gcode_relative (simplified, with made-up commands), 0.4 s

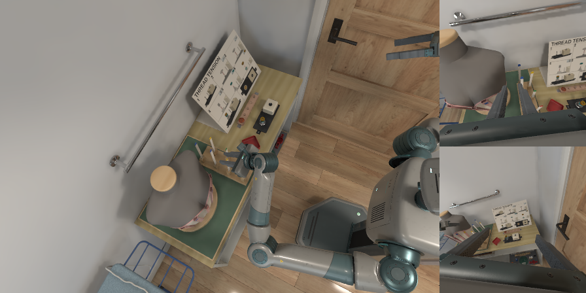R 231 -556 632, 87 -2 -50, -24 -90 -38, 128. L 751 5 426, 72 -9 -69, -12 -99 0, 29. Base. Camera 491 353 1571, 24 -32 -92, -93 -35 -13

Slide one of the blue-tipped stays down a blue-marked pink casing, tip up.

T2 G91 G1 X44.0 Y-34.5 Z-65.6 A-0.1 B1.3 C0.0 S29.5
